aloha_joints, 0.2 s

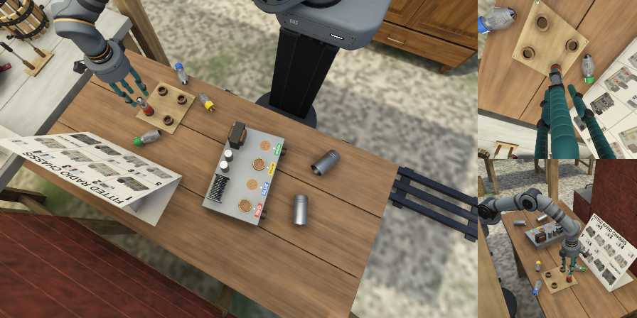R joints 32 14 60 67 -17 62 132, 519 -425 125, -1 0 -100, 25 97 0, 48. Torso joints 882. Base. Camera 743 122 820, -24 -17 -95, -46 89 -4
[0.565, 0.241, 1.047, 1.171, -0.297, 1.089, 2.296, 0.38, 0.882, 0.000, 0.000, 0.000]

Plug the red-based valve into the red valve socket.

[0.545, 0.261, 1.081, 1.194, -0.279, 1.006, 2.334, 0.38, 0.881, 0.000, 0.000, 0.000]
